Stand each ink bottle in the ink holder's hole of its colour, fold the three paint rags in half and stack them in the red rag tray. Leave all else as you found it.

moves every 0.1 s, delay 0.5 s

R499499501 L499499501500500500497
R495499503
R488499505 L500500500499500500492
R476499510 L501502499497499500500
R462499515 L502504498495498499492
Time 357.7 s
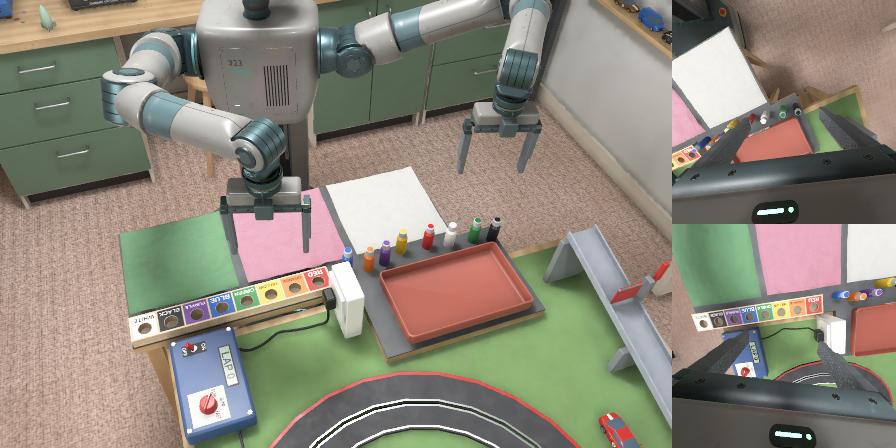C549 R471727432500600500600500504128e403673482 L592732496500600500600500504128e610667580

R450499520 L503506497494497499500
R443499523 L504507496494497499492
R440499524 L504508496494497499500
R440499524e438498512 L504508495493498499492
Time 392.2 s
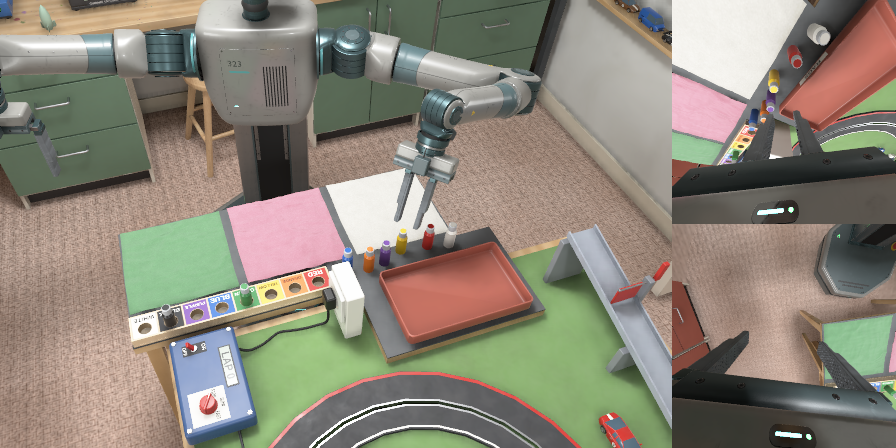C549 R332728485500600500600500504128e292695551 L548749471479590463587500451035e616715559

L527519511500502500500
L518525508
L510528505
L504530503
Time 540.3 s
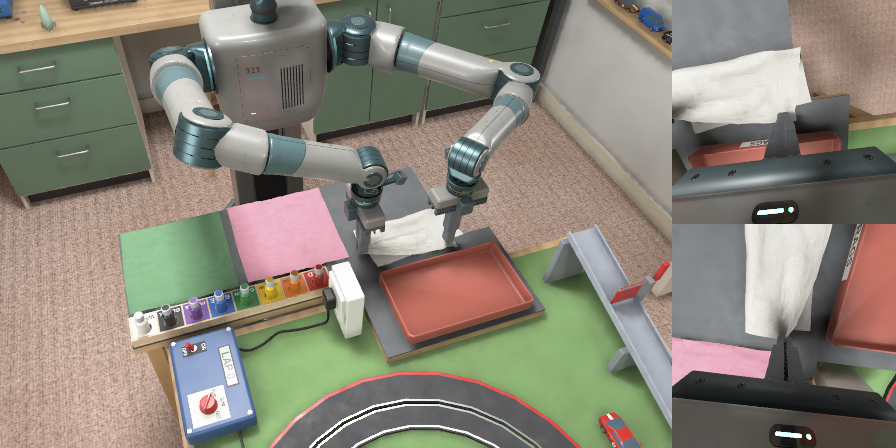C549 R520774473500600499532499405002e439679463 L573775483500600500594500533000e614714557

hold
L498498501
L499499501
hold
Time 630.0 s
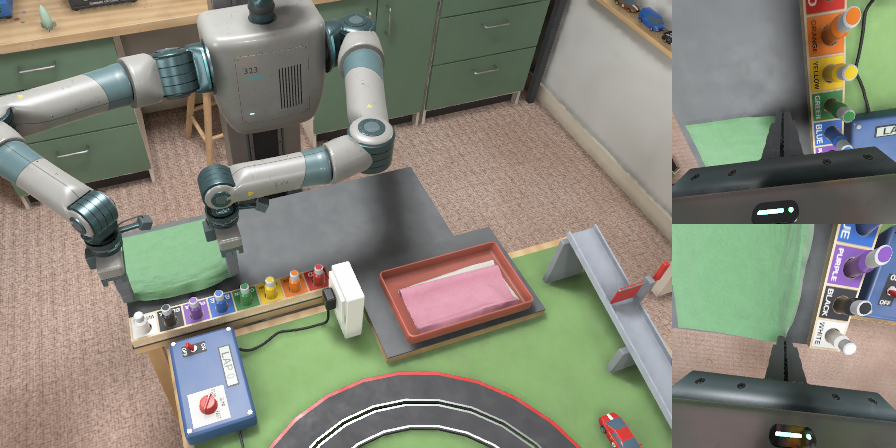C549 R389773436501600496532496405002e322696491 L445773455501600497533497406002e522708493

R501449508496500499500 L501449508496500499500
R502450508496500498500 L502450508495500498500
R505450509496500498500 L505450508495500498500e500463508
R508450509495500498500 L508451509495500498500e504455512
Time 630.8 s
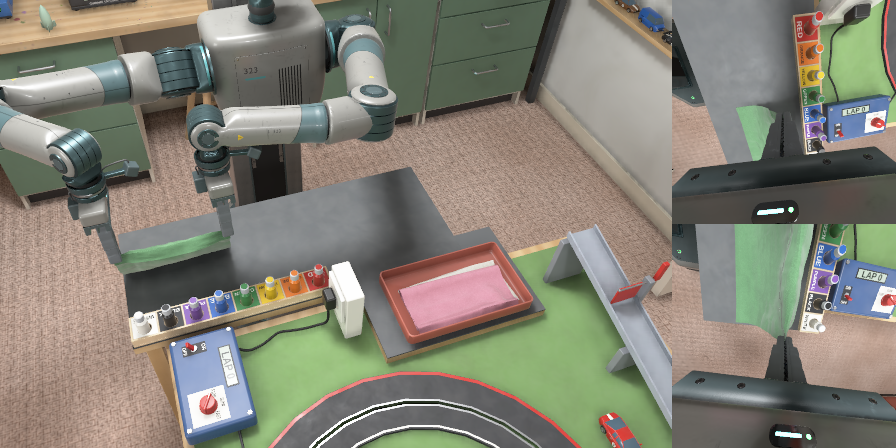C549 R388744439504599488532487406002e318691497 L445744459504599488533487406002e521690495

R532462511495500498500 L532463511495500498500
R537468512496500498500e518473491 L537468512495500498500e531473517
R542475514497500498500e521472490 L541476514e536472521
R545483514497500499500 L545482515498500499500e541477521
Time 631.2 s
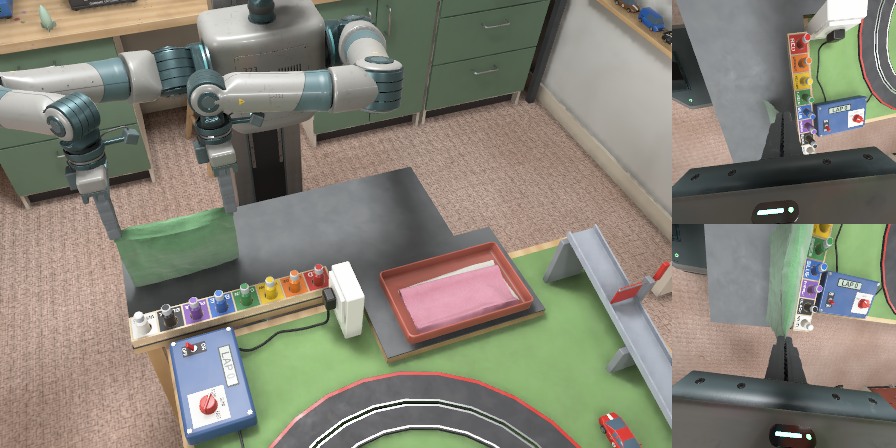C549 R393726443506598482532481407002e320684497 L449726462507598482532481407002e525673500

R547489515 L547489515
R549494514498500499500 L549494515499500499500
R549497515 L549497514498500499500
R549499515498499499500 L549498514
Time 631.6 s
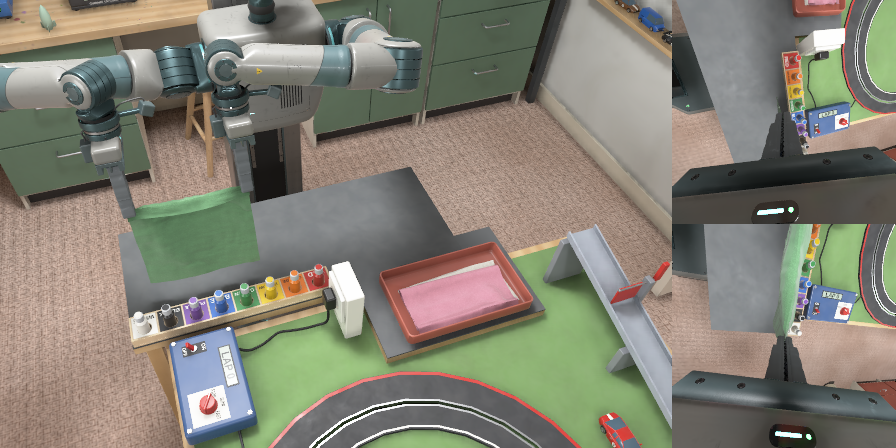C549 R405715446508597477531476408002e326675494 L461715466508597477532475408002e536664505

R549498515e534477485 L549498515498500499500
R549498515498499499500e536476486 L549498515
R549498515498500499500e538476487 L549498515499500499500
R549498515e539477487 L549498515499499499500
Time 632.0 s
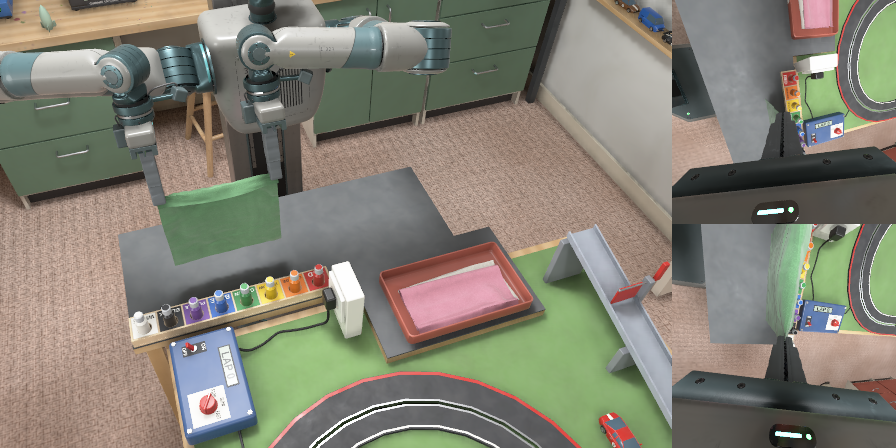C549 R420713451508596475531474409002e335666489 L476713470509596475531474409002e550661511

R549498515498500499500e541479487 L549498515498499499500
R549498515498500499500e543479488 L549498515
R549498515e544481489 L549498515498500499500
R549498515498500499500e545481491 L549498515
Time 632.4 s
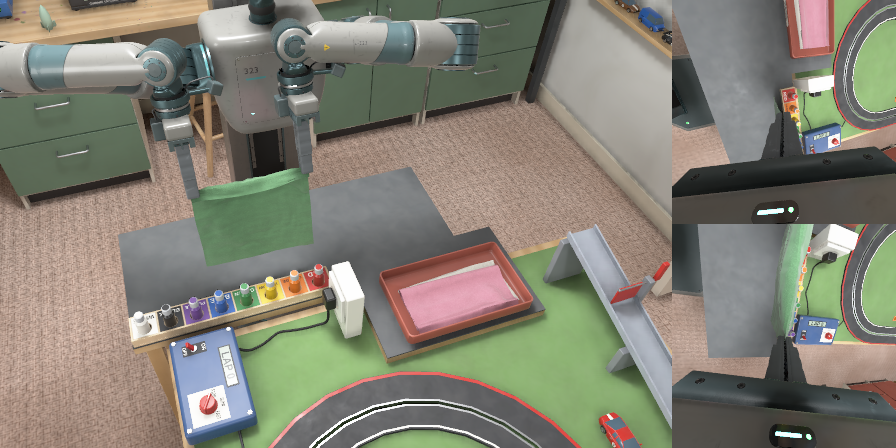C549 R436712455508596473531472409002e347658485 L492712475509596473531472409002e565663518

R549498515e546483492 L549498515498500499500
R549498515498500499500e547483494 L549498515
R549497515e548485494 L548499515498500499500
R548498514498500499500e548486496 L548499515
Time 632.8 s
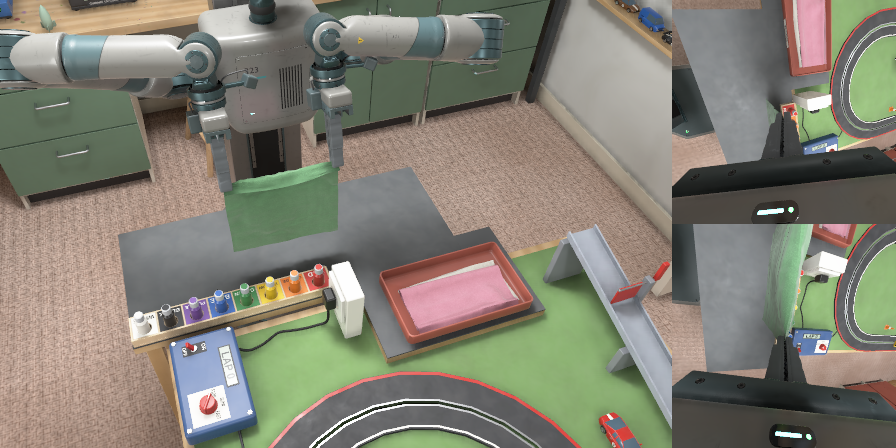C549 R452712460509595471531470410002e361651481 L508712479510595471532470410002e579665527

R548498514498500499500e548487498 L548498514498500499500
R548498514e548488500 L548498514
R548498514498499498500 L548498514498500499500
R548498514 L548498514
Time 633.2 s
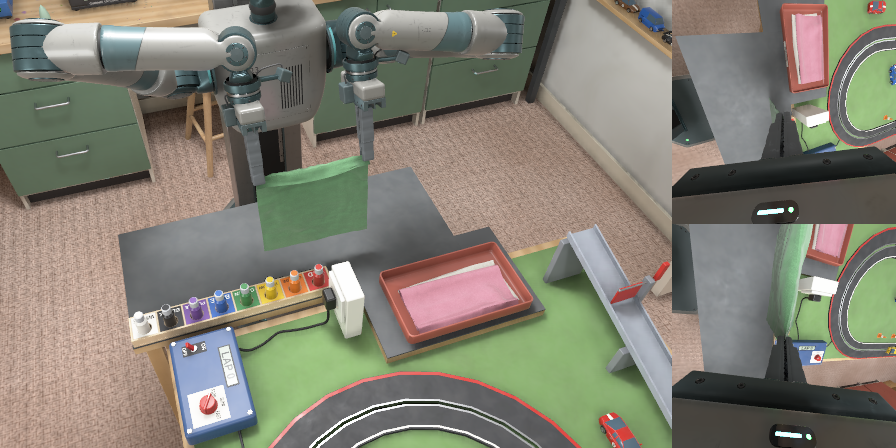C549 R468712465510595469531468410002e377645479 L524712484511595469531468411002e592668537

R548498511498500499500 L548498511498500499500e526515539
R549498507498500499500 L548498507498500499500
R549499501497500499500 L549498501498500499500
R549499496 L549498496498500499500
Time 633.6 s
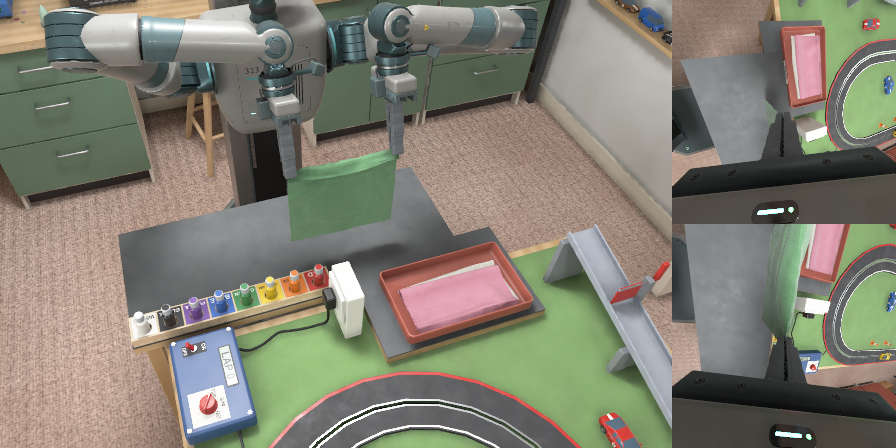C549 R484711469510594468530466411002e393640480 L540711488511594468531466411002e603673550

R547499489497500498500e544503502 L547499489498500499500
R545499483497500498500 L545499482497499498500
R541499476497500498500 L542499476497499498500
R538499471497500498500 L539499471497500498500
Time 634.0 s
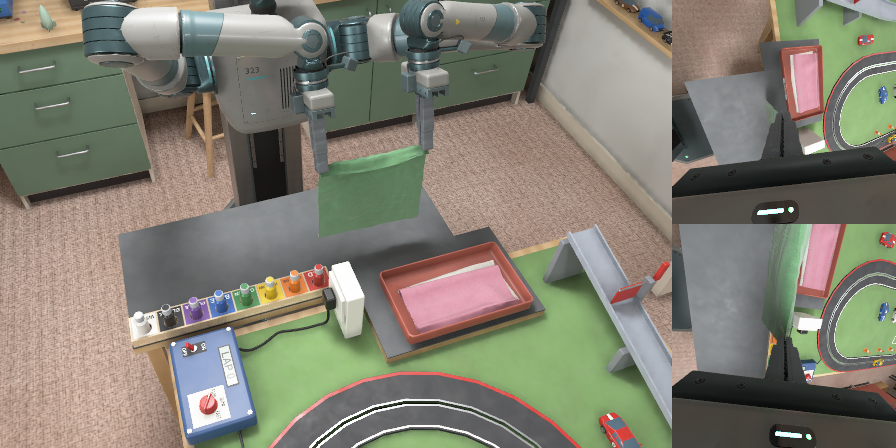C549 R500711472511593466530464412002e409639481 L556711491512593466531464412002e611678562

R535499466497500498500 L536499467497500499500
R533500464497500499500 L533500464497500499500
R532500462497499499500 L532499462496500499500e498505491
R531500462497499499500 L531499462497500498500e496503487
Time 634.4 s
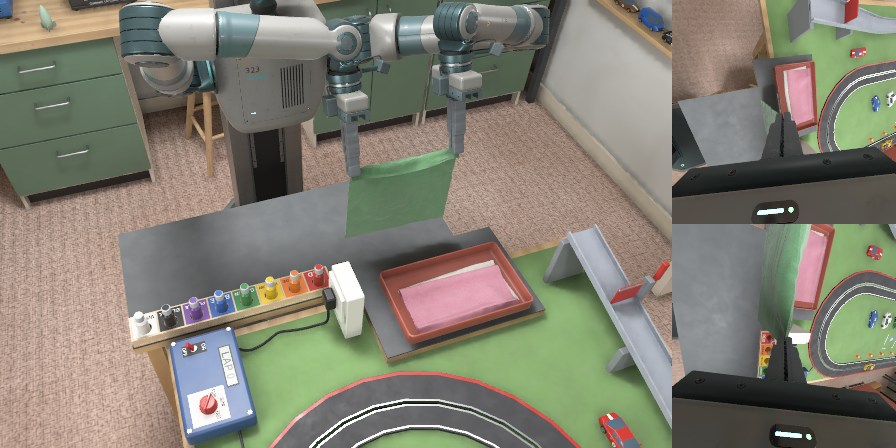C549 R516711467512592464530462413002e423640481 L572711486513592464531462413002e614683568

R531499462497500498500 L531499462497500498500e495502486
R530499462496500498500 L530499462497500498500e494503483
R529499462 L529499462e494503484
R528500463497500499500 L528500463497499499500
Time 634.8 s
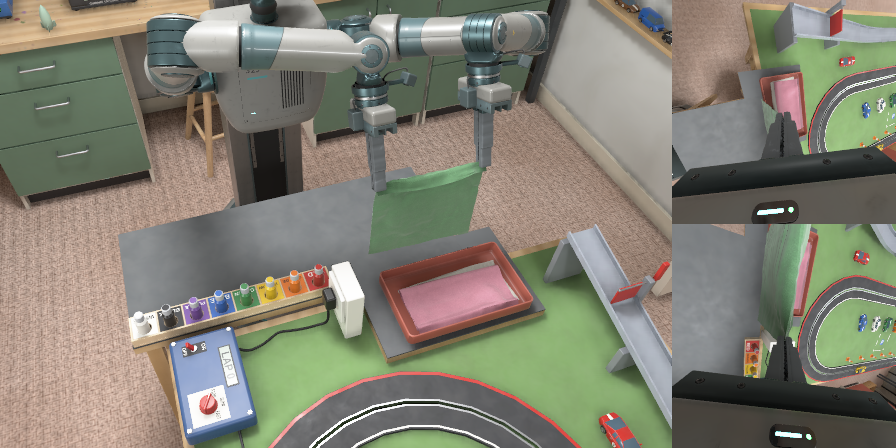C549 R528711456513592462530460413002e434645480 L584711475513592462530460414002e615686566

R524501465497500499500 L525501465497499499500
R520503467497500499500 L520503467
R516504470 L516503469497500498500
R512504473498500499500 L511503472
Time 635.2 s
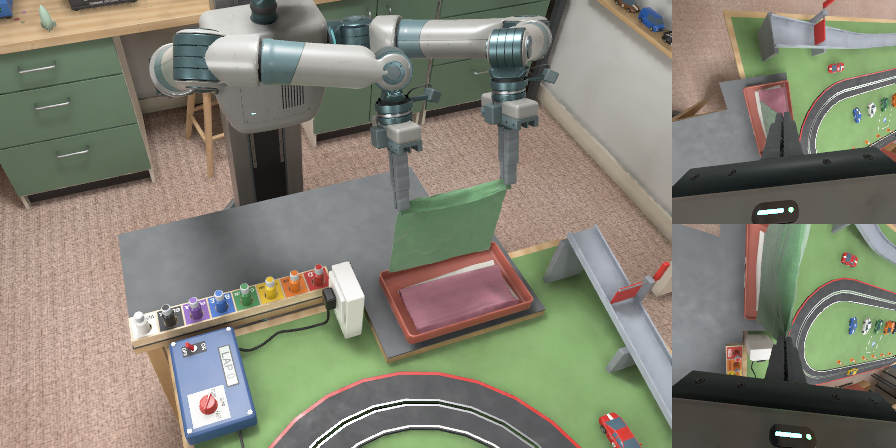C549 R538711443514590459529457415002e444652480 L594712462514590460529457414002e613686561

R509504476498500499500 L509504476
R507504479 L506504479498500499500
R505503483 L505504483
R503503487 L503502487
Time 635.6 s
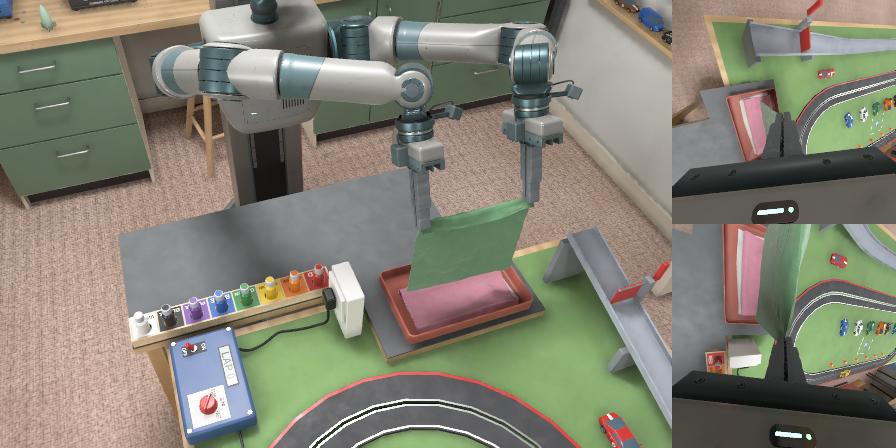C549 R546712432514589458529455415002e454658481 L602713451514590458530456415002e610687555

R501502491499500499500 L502501491
R500501494 L500500494
hold
R499499500499500500500
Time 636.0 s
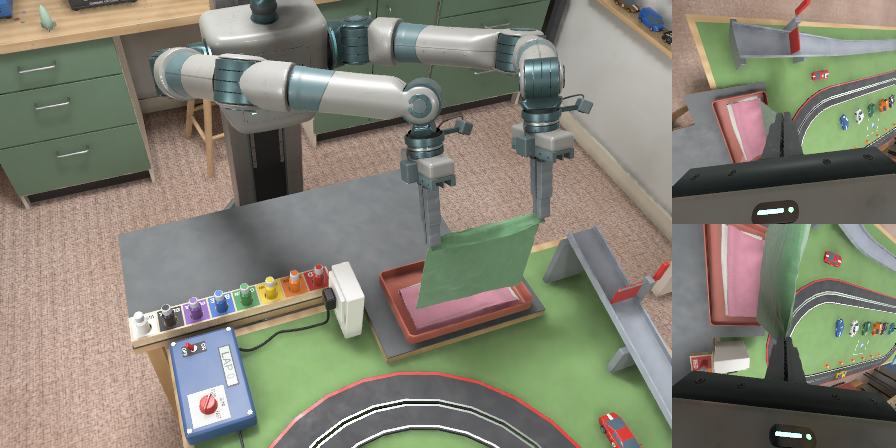C549 R550714424515589456529454416002e459663481 L605715443515589456529454416002e608688550

hold
hold
hold
hold
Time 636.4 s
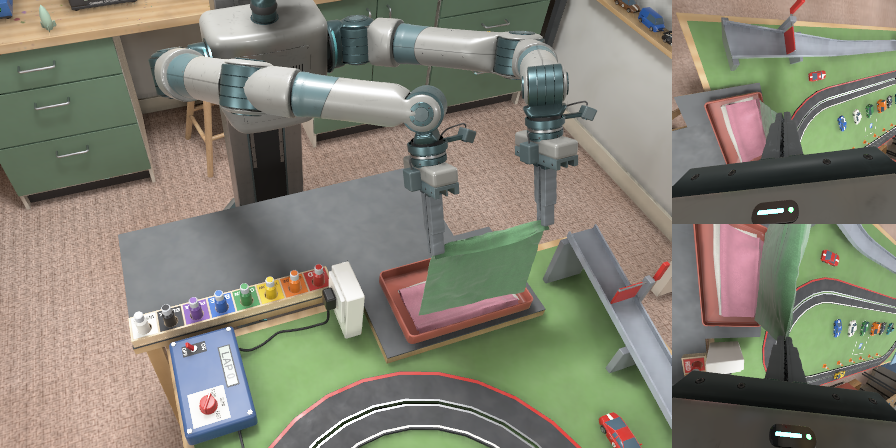C549 R550715421515588456529453416002e460665481 L606715441516588456529453416002e607688548

hold
hold
R496499501 L497498501
hold
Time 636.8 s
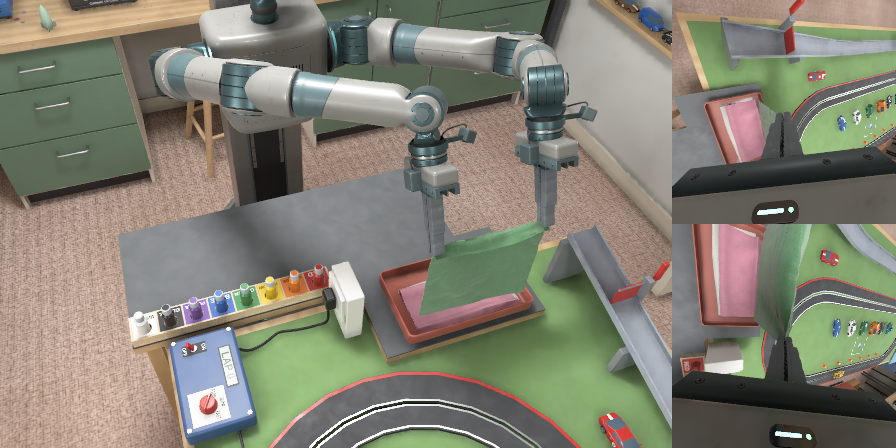C549 R550715421515588455529453417002e460665481 L606715441516588456529453416002e607688548

R496499500 L496498501
hold
hold
R498499501
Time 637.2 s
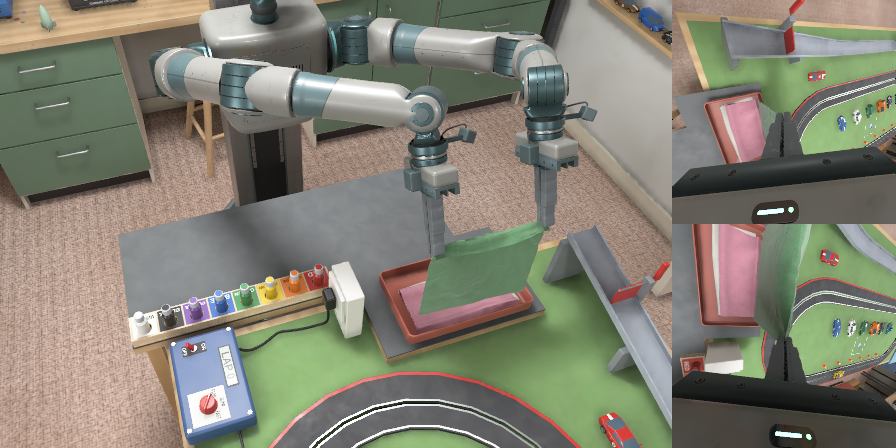C549 R550715421515588455529453417002e460665481 L606715441516588456529453416002e607688548

hold
hold
hold
hold
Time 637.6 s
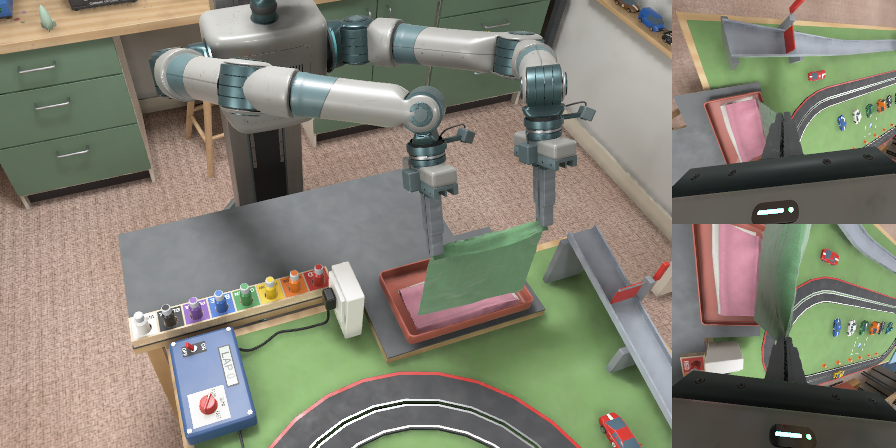C549 R550715421515588455529453417002e460665481 L606715441516588456529453416002e607688548

hold
R498500501 L499499501
R499501500 L499501501
R499504500 L499503501499500500500
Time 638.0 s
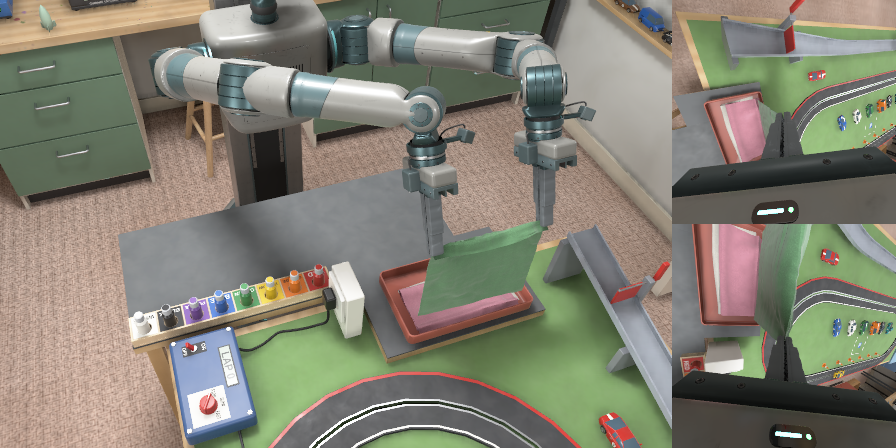C549 R550715421515588455529453417002e460665481 L606715441516588456529453416002e607688548

R499506499 L499506501
R500510498 L499509501
R500512497 L499512501
R500515496 L499514501
R500517496500500499500 L499516501
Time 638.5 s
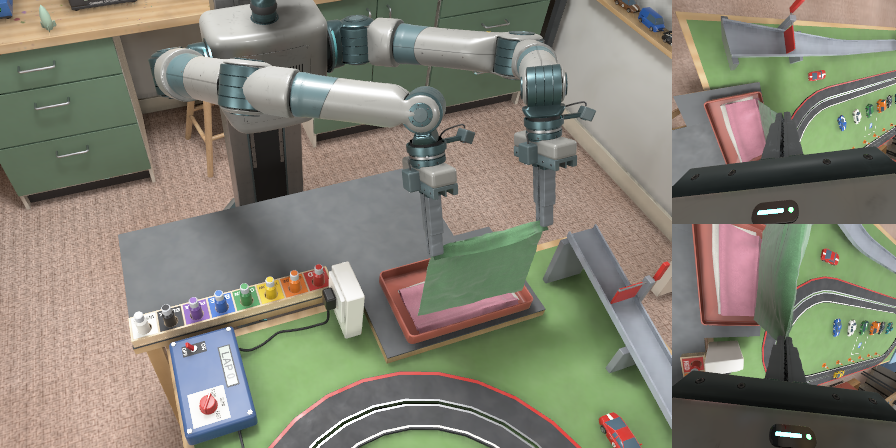C549 R550715421515588455529453417002e460665481 L606715441516588456529453416002e607688548

R499517500 L498516503
R498516504501500499500 L497516507
R496514509 L496514510501500501500
R494513513501500500500 L495512513
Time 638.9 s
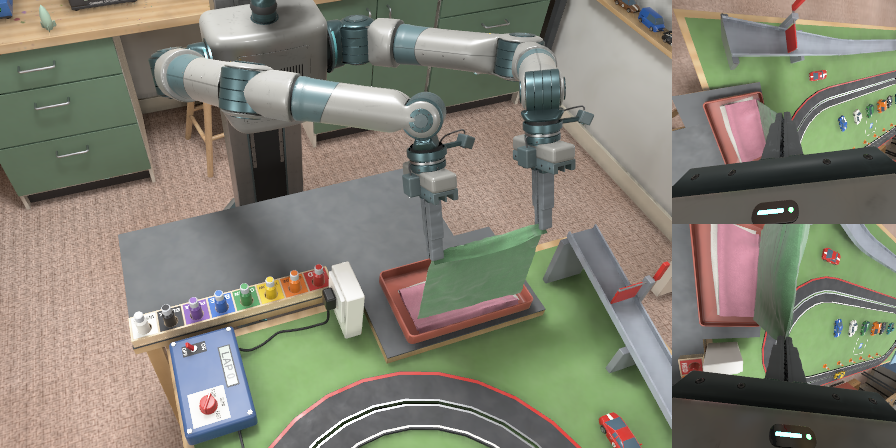C549 R550719420515588455529453417002e460667480 L606719441516588455529453417002e608691549

R494512515501500501500 L494511514502500501500
R493512516502499501500 L493512515
R493511515e496499498 L494512514
R493512515502500500500 L495512514501500501500
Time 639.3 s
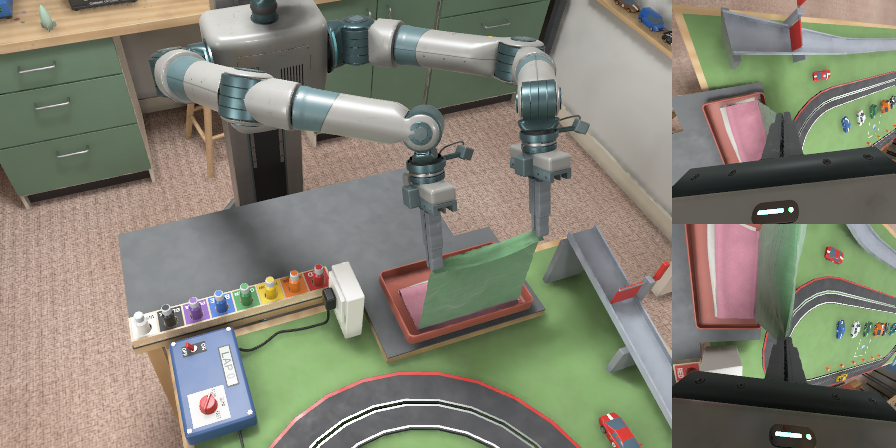C549 R551725420516588456528453416002e459669478 L606725442516588455529453417002e610694551

R494511515 L494511513502500501500
R494512516502500500500 L494511514
R494511516 L494512514
R493512515 L494512514501500500500
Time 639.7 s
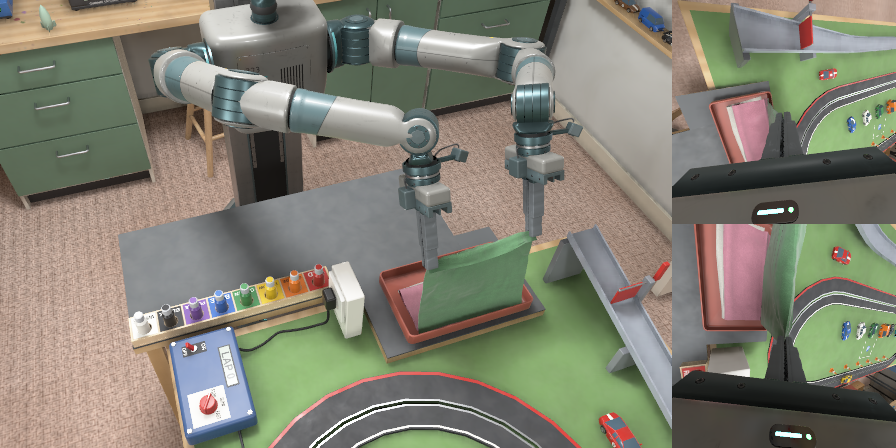C549 R549729424515589457529455416002e456668476 L604729446515589457530454416002e612696555

R493512515501500501500 L494512513501500500500
R493512515 L495511513502500500500
R494512515502500501500 L495512513
R494512515 L495512513
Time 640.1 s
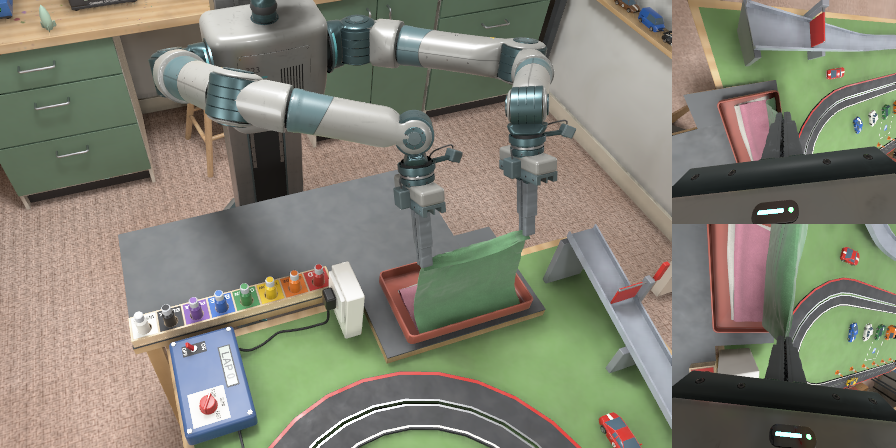C549 R547733429515590459529456415002e453667476 L603733450514590458530456415002e614698558

R494513515 L494512513501500501500
R494513515501500500500 L494512513501500501500
R494513515501500500500 L494512513
R494512515502500500500 L495512513501500500500
